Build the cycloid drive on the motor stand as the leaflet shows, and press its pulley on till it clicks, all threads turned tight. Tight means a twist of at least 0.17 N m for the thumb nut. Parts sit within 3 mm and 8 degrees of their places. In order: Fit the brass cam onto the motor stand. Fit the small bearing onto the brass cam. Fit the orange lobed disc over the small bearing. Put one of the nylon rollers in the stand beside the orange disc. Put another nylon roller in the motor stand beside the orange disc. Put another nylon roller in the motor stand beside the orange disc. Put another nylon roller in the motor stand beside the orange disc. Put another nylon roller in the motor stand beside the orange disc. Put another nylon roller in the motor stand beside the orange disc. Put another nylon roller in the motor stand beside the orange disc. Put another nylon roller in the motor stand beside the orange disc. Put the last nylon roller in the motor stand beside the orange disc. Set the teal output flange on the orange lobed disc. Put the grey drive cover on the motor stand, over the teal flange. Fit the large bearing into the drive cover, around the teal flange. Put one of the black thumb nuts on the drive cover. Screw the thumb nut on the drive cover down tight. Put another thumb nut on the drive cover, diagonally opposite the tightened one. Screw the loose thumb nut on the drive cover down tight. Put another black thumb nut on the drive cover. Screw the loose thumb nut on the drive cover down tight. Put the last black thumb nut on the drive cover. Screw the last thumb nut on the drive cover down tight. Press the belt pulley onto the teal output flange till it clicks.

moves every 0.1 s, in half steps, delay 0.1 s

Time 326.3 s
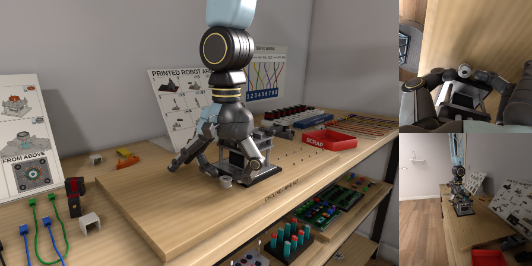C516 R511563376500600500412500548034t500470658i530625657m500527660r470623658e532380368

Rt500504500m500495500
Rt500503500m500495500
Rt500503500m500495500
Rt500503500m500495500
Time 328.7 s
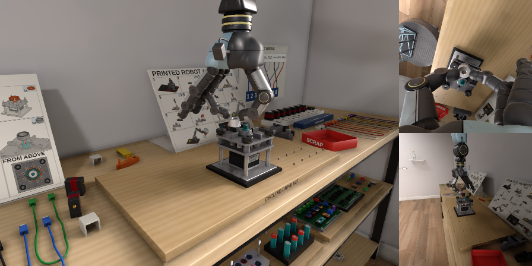C516 R517528385499600500412499548019t500476658i530614665m500518660r470614665e544349368

R542502564
R529518543
R516524521
R505522506
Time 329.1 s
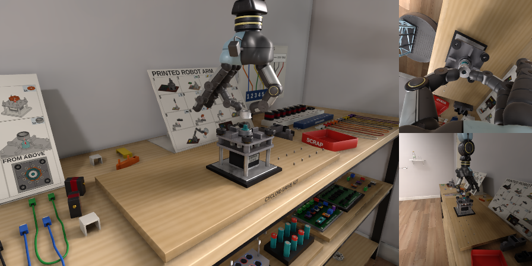C516 R525528396500600500412500548019t500476658i530614665m500518660r470614665e548346380

hold
hold
hold
hold
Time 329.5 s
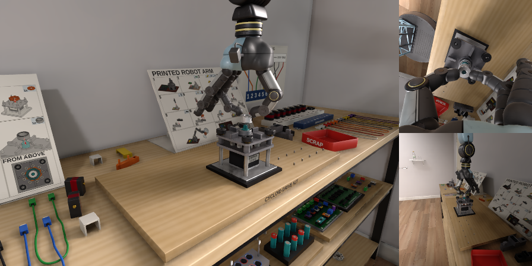C516 R525530396500600500412500548019t500476658i530614665m500518660r470614665e547349382

hold
R499502503
R497504504
R499508503
R500510500
R500514500
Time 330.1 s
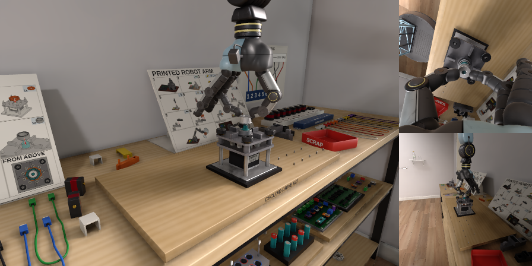C516 R525531397500600500412500548019t500476658i530614665m500518660r470614665e547350382

R500512500
R500508500
hold
hold
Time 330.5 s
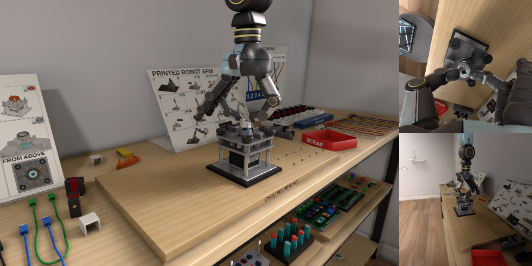C516 R525534397500600500412500548019t500476658i530614665m500518660r470614665e546352383

hold
R500504500
R500510500
R500512500
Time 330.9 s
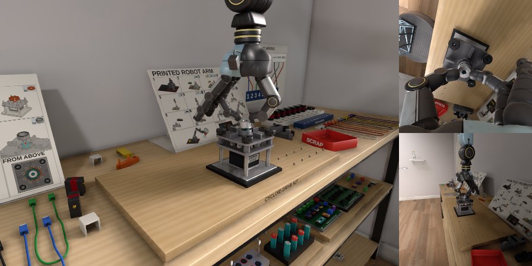C516 R525534397500600500412500548019t500476658i530614665m500518660r470614665e546352383

R501510502
R503512501
R502516499
R500516500
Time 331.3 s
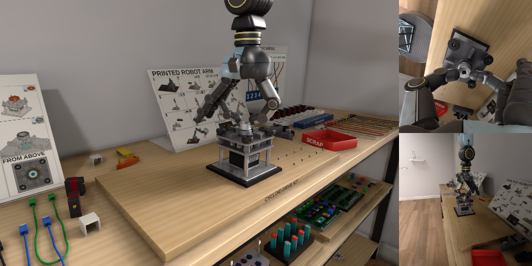C516 R525535397500600500412500548019t500476657i530614665m500518659r470614665e545353384

hold
hold
R501506502
R501500502
R500494500
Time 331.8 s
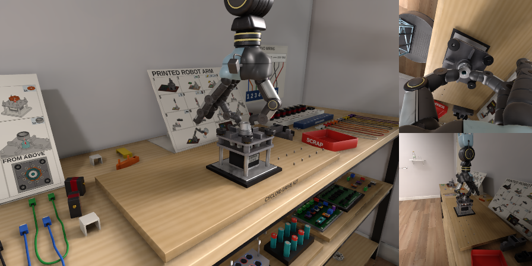C516 R525536397500600500412500548019t500475657i530614665m500518659r470614665e545354384

R502490499
hold
hold
R501494502
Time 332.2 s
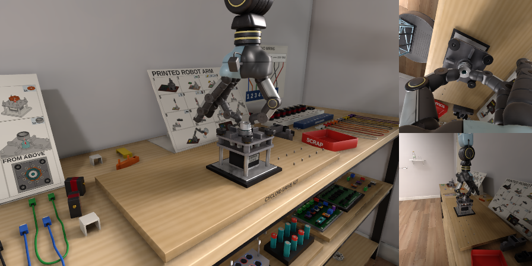C516 R525535397500600500412500548018t500476658i530614665m500518660r470614665e546353384

hold
hold
R500498500t500505498m500493497
R500500500
R500502500
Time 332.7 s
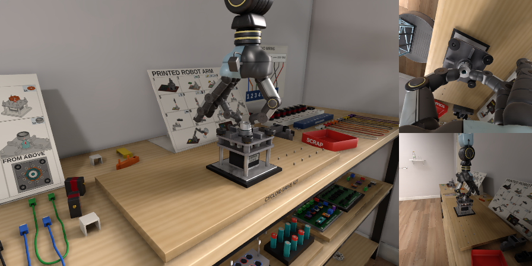C516 R525535397500600500412500548018t500476659i530614665m500517661r470614665e546353384

hold
hold
hold
Rt500504498m500495497
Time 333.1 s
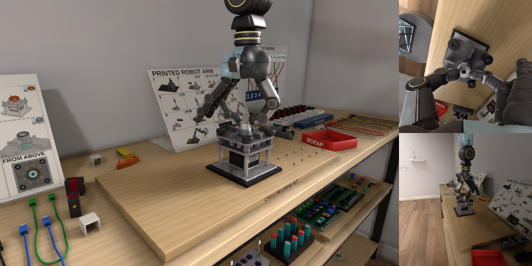C516 R525535397500600500412500548018t500476659i530614665m500517661r470614665e546353384

Rt500501499m500498499
Rt500499500m500501500
hold
Rt500499500m500502500
Rt500498500
Rt500496500m500504500
Rt500494500i500503498m500509500r500503498
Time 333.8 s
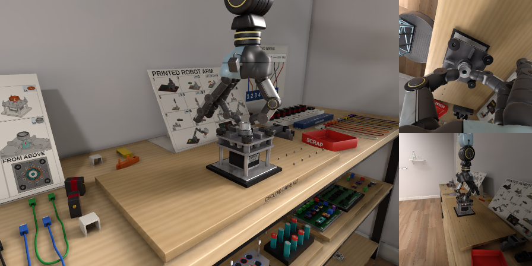C516 R525535397500600500412500548021t500475658i530614665m500519661r470614665e546353384

Rt500493500i500507495m500513500r500507495
Rt500496500i500508494m500508500r500508494
Ri500506495m500503500r500506495
Ri500503497r500504497
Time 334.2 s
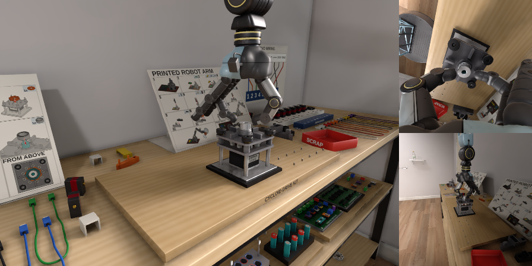C516 R525535397500600500412500548038t500469658i530621660m500530661r470621660e546353384

Rt500501500i500502498
Ri500502498
Ri500504496r500501499
Rr500502498
hold
Ri500505496
R501494502t500497500m500503500r500503497
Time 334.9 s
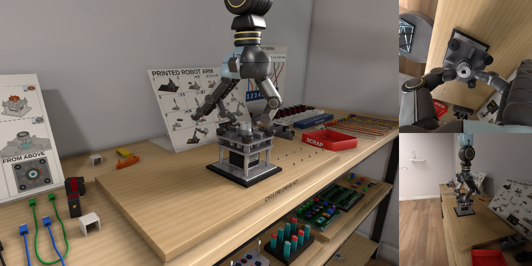C516 R525535397500600500412500548037t500469658i530621660m500529661r470623659e546353384

R501484502t500493501i500503497m500506501
R502464499t500490506m500509506
R503442496t500491507m500509508
R509420486t500494506
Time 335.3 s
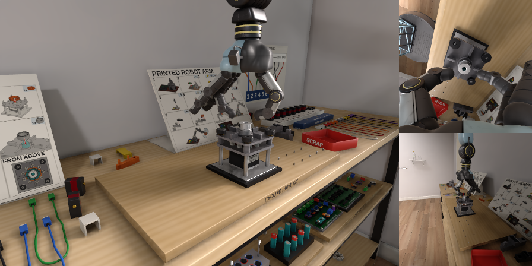C516 R525530397500600500412500548051t500462661i530625657m500537664r470622659e547350383

R522404468
R531404455
R535420450
R531444457
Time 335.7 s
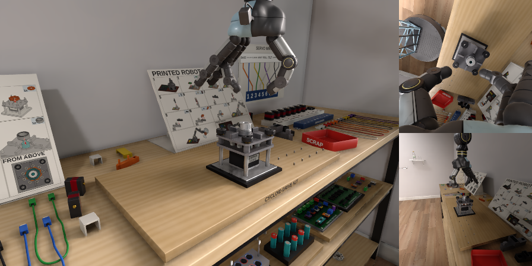C516 R529512390499600500412499548060t500458667i530625657m500541669r470622659e556334375

R523464470
R511480483t500499500
R503492494
hold
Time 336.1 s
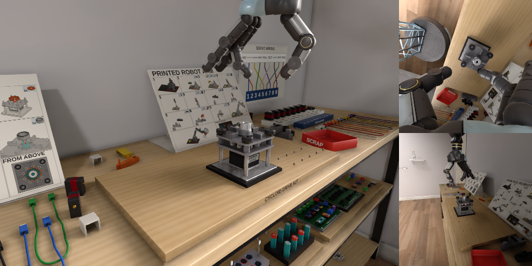C516 R533505384500600500412500548060t500458667i530625657m500541669r470622659e562325368

hold
hold
hold
hold
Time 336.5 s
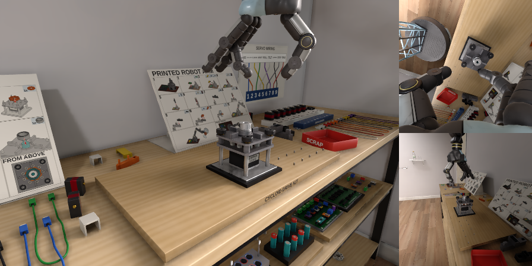C516 R533505384500600500412500548061t500457667i530625657m500541669r470622659e562325368

hold
hold
hold
hold
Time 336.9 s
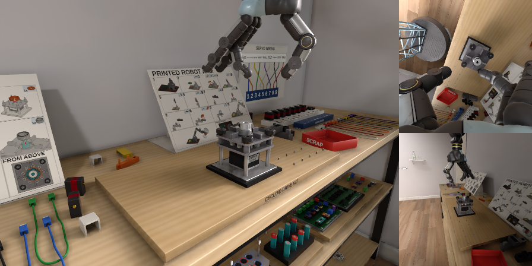C516 R533505384500600500412500548061t500457667i530625657m500541669r470622659e562325368

hold
hold
hold
hold
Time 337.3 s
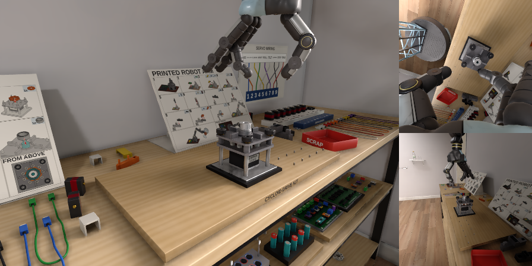C516 R533505384500600500412500548061t500457667i530625657m500541669r470622659e562325368

done
